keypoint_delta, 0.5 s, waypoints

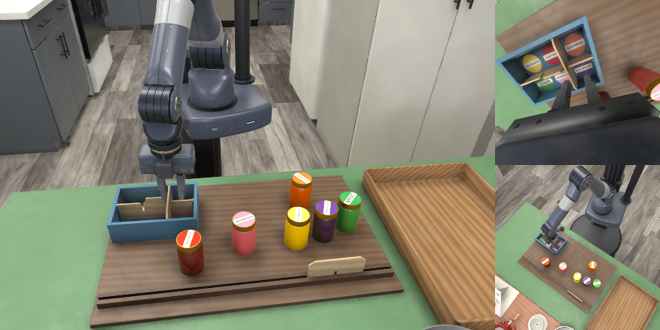R -168 548 651, 0 100 1, 100 0 2, 28. Base. Camera 662, 0 58 81, 100 0 0

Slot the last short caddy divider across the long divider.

R571472450513496548508497516 B500500500
